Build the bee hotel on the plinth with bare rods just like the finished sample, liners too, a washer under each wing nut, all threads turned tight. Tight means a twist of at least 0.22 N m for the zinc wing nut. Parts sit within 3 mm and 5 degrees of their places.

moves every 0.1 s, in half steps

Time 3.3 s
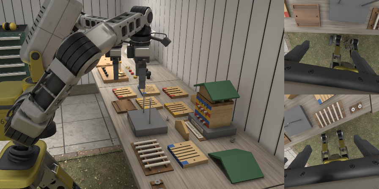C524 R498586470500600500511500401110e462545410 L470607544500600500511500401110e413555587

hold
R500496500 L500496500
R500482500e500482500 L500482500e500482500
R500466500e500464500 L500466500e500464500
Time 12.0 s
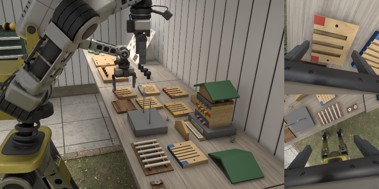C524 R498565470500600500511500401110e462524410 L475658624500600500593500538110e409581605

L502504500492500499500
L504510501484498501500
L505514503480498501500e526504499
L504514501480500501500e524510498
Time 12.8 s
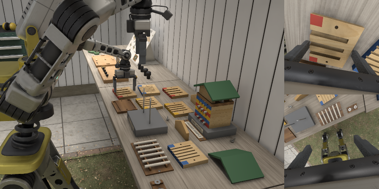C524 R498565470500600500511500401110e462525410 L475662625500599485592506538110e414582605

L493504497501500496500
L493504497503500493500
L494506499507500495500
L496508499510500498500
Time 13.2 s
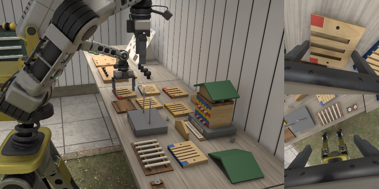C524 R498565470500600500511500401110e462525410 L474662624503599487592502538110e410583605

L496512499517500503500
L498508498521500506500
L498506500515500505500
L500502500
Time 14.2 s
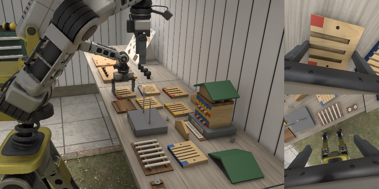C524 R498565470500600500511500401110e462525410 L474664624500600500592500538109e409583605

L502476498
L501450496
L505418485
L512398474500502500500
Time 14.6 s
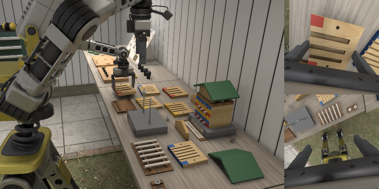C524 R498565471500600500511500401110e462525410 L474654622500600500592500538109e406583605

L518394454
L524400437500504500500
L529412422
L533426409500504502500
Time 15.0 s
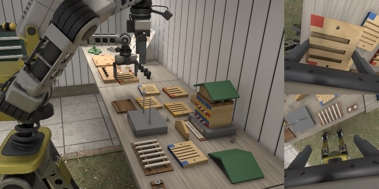C524 R498565471500600500511500401110e462525410 L479633610501600500593499536109e407580605

L537442400498504502500
L538452394498504500500e550468493
L540460392500506498500e553466491
L540466390500506500500e562466485
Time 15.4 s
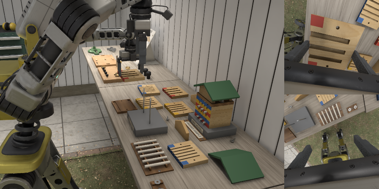C524 R498565471500600500511500401110e462524410 L487622588500600501594500533109e417574604

L542468389498504500500e569462478
L542468389498504500500
L540470390500504500500
L540472392500506500500
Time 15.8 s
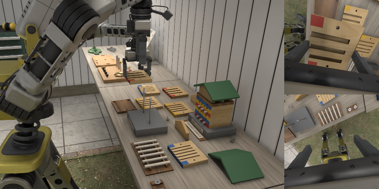C524 R498565471500600500511500401110e462524410 L495616564500600501595500530109e433566598

L540478394
L539488396498504498500
L534506405500504498500e562480451
L530522418500504498500e557488452
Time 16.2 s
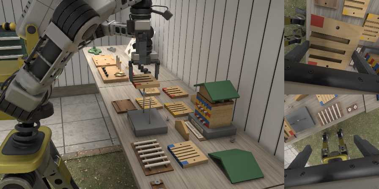C524 R498565470500600500511500401110e462524410 L504613542500600500596500527109e448561587

L521534444
L509538472498502500500
L503526491
hold
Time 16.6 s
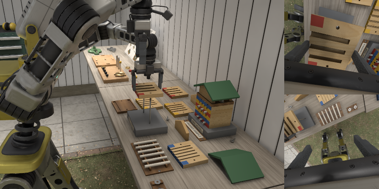C524 R498565471500600500511500401110e462524410 L506620534500600500597500526109e454562583

hold
hold
L500508502
L502514502
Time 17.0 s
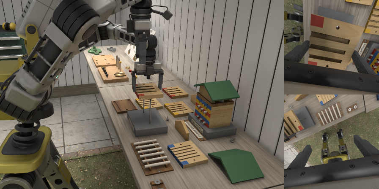C524 R498565471500600500511500401110e462524410 L507622534500600500597500525109e454563583

L500512502502500500500
L500504500
hold
hold
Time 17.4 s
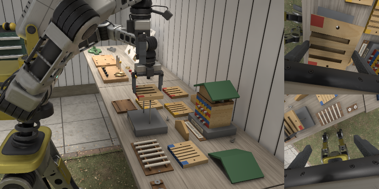C524 R498565470500600500511500401110e462524410 L507623534500600501597500525109e454563583

L500520500
L500544500
L500566502
L500574500
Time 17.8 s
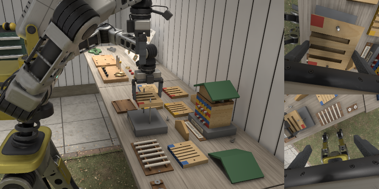C524 R498565470500600500511500401110e462524410 L507633534500600501597500525109e455567583

L500578500
L500578500e510526496
L500572500
L500562500
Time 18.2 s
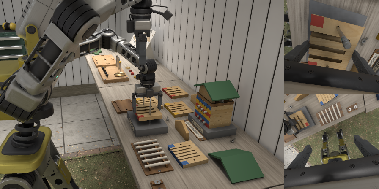C524 R498565470500600500511500401110e462524410 L507649534500600501597500525109e457573583

L500546500
L500528500500500500510
hold
hold
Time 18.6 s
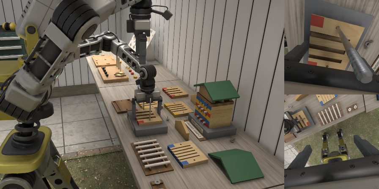C524 R498565470500600500511500401110e462524410 L507654534500600501597500526110e458576582

hold
R505518483500504500500 L501500492
R512536463500508500475 L503498483
R520558442500512500500 L506498475
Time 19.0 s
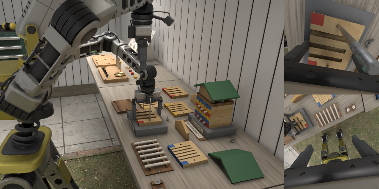C524 R499569467500600500508500400102e462526406 L507654533500600501597500526110e459576581

R526574427500516500465e503522435 L507496472
R528584416500518500500e500528431 L504494489
R530584416500518500484e501534433 L499494506
R529586420500518500500e502538439 L495494519
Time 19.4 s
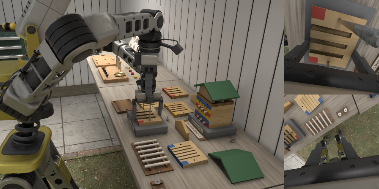C524 R506588448500600500494500400051e463532392 L507653531500600501597500525110e460576580

R526588427500516500488 L494492523
R523592431500514500500e510554443 L495474517
R520594438500514500481e515564447 L497452509
R517598448500512500500e513560457 L498432511
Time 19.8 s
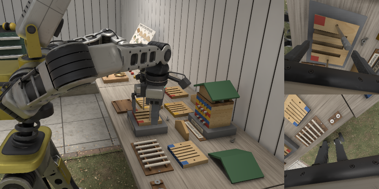C524 R511608434500600501483501401020e465543380 L506646534500600501597500525110e457574583

R515598457500510500500e514564463 L494424523
R512596463500508498500e513560471 L487438553500502500500
R509596470500506498500e512558478 L481466578
R508596478e514558485 L475490602500502500500
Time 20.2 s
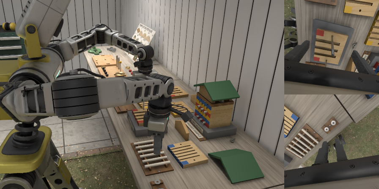C524 R513629427500600501478501403020e468556373 L503635547500600500597499524110e449569589

R507594484500504500500 L473502612
R504592489e516550497 L472506617500504502500
R501588494e516552499 L473506616
R501574496 L473506612500502500500
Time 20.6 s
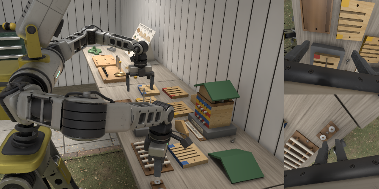C524 R514649424500600500476500403020e471567372 L498636572500600500597500522110e433573599

R500556498 L473506604500502500500
R500530500 L480504583
L488502557
L495502527
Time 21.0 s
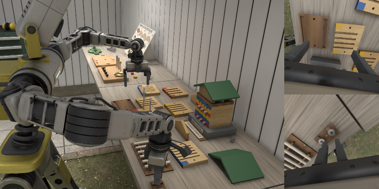C524 R514654424500600500476500403020e472571373 L494637588500600500598500521110e424576603

L497500509
L500500500
hold
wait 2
B496500502
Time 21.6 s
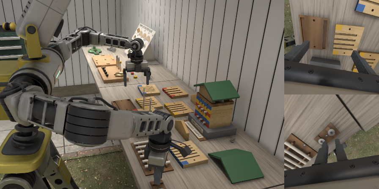C524 R514654424500600500476500403020e472571373 L494637588500600500598500522110e423576603

B484500507
B468500513
B454499519
B447499523
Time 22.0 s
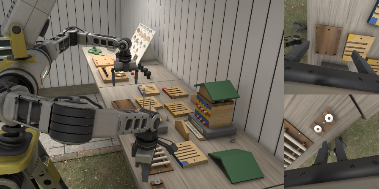C524 R502654428500600500481500402020e464571374 L474637590500600500597500526110e407576602

R498500502 L498498500 B447499523
R500500502 B453499520
B465499515
B482500508
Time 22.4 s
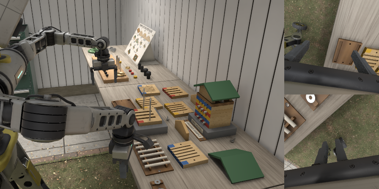C524 R485654431501600500486501401020e450571375 L449636592500600500595500531110e379576600

B496500507
R504504499 L506504501 B502500516
B502500531
R498498502 L496500501 B501500547
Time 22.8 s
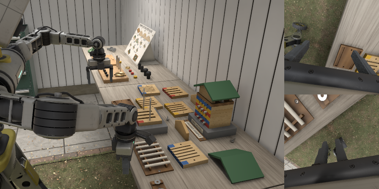C524 R488654439500600501492501400020e454571379 L442637597500600500593500537110e372576600

L494500503 B500500559
B499500567
B499500571
B499500571
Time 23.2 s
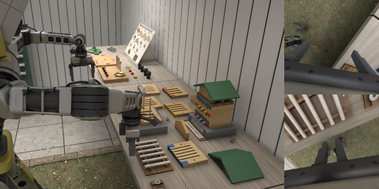C524 R492654464500600500512500401020e469571398 L414637610500600500584500555110e346576599

L500500500 B500500566
B500500558
B500500546
L502500500 B500500532
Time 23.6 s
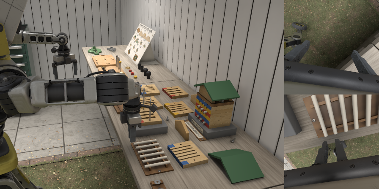C524 R491654485500600500528500404020e480571417 L391637616500600500574500568110e324576593

B500500516
R502502498 L504500499
hold
R500500498
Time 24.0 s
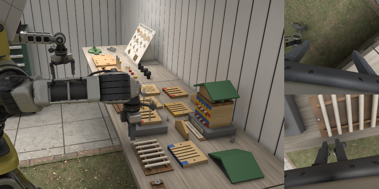C524 R491654486500600500530500405020e481571420 L389637616500600500573500569110e321576592

L500500500
hold
hold
R507520503
R511540506
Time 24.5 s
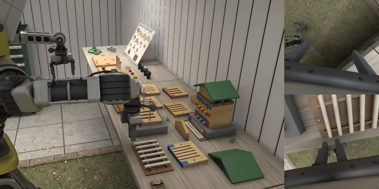C524 R491657487500600500530500404020e482571421 L389637616500600500573500569110e321576592

R509546505
R505536503500500500497
R502520502500500500496
R500508500500500500497
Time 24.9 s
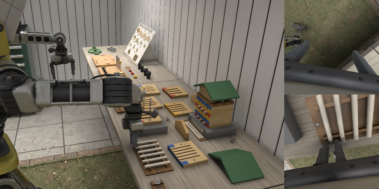C524 R492663487500600500530500405013e482575424 L389637616500600500573500569110e321576592

hold
R500500500500500500497
hold
R500498500500500500497
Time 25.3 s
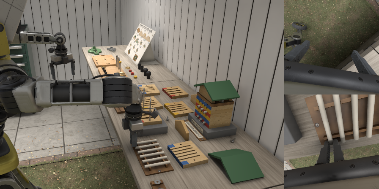C524 R492663487500600500530500405010e483575424 L389637616500600500573500569110e321576592

hold
R500496500
R500474500
R500444502
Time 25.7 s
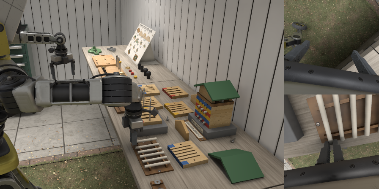C524 R492659487500600500530500405010e482574423 L389637616500600500573500569110e321576592

R497410507
R494386513e490450490
R491376528e489444508
R486380545500502500500e491446528
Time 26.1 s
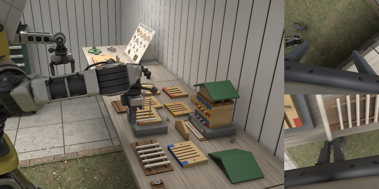C524 R491635492500600501530501404010e480565421 L389637616500600500573500569110e321576592

R477398569
R471418590498502500500
R464450608498502500500
R462480618500504500500
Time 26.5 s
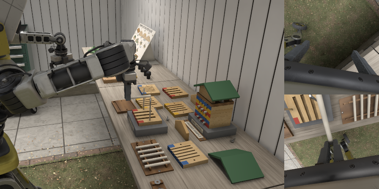C524 R484620512500600500528500404010e479557437 L389637616500600500573500569110e321576592

R463516614e481504611
R467544601502502500500e479518603
R475572577502502500500
R483590554502502500500
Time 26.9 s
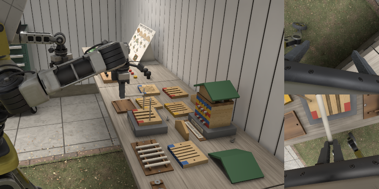C524 R478631531500600500526500403010e475560459 L389637616500600500573500569110e321576592

R493598530
R500594514
R522574510
R541554511
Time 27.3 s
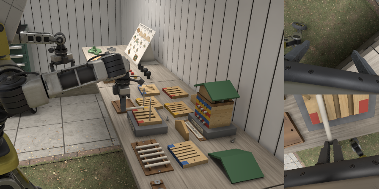C524 R480648535500600500526500403010e475571466 L389637616500600500573500569110e321576592

R551536511
R547524512
R530512507
hold
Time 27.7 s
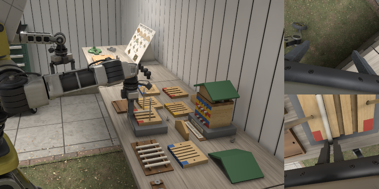C524 R488653537500600500526500403010e474577469 L389637616500600500573500569110e321576592

hold
hold
R502506502
R502514502500500500508
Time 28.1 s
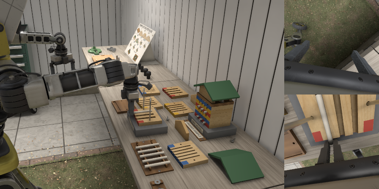C524 R488654537500600500526500403010e474578469 L389637616500600500573500569110e321576592

R502512502
hold
R500500500
R498498500
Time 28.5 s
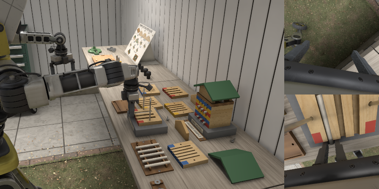C524 R488655537500600500526500403018e473579470 L389637616500600500573500569110e321576592

R496482499
R493466495
R497466482
R502478465500500500503e514470465
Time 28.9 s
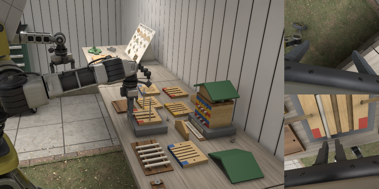C524 R487649535500600500526500403018e474575467 L389637616500600500573500569110e321576592

R507492434
R510502405500498500500
R511510386
R512512380498498500500
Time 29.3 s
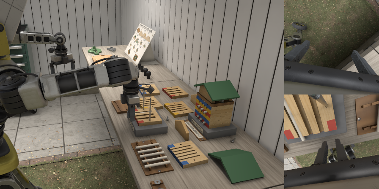C524 R489650514500600501527501404021e480570449 L389637616500600500573500569110e321576592

R512514380498498500500
R510514381498496500500
R510514383e498498393
R510516393500498500500e492512396
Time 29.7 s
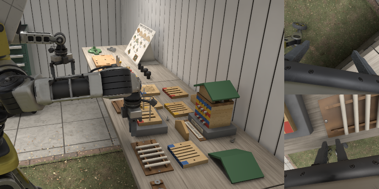C524 R492653489501600501529500404021e482569426 L389637616500600500573500569110e321576592

R506522420e492526420
R503524449498498500500
R502516477
hold
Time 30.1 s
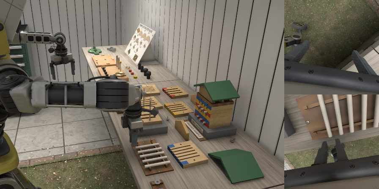C524 R492657479501600500530500405021e480573414 L389637616500600500573500569110e321575592

hold
hold
R509514505
R514528508500500502500
R511532504
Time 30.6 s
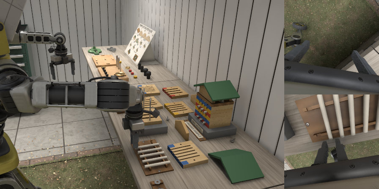C524 R494660480500600500530500405021e481575416 L389637616500600500573500569110e321575592

R504526501500500500497
R500514500500500500496
R500504502500500500497
hold
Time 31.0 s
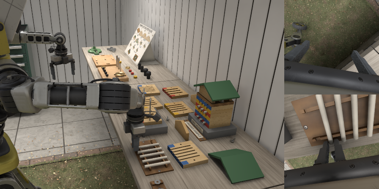C524 R494663480500600500530500405015e481576417 L389637616500600500573500569110e321575592

R500500500500500500497
hold
R500500500502500500497
hold
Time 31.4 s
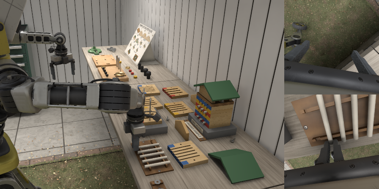C524 R494663480500600500530500405010e481576417 L389637616500600500573500569110e321575592

R500496500
R500476502
R499452504
R495422515
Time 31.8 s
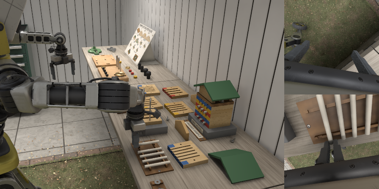C524 R494658481500600501530501405010e481574415 L389637616500600500573500569110e321575592

R491402530498502500500
R484396547e497450529
R480400560
R476408573500502500500
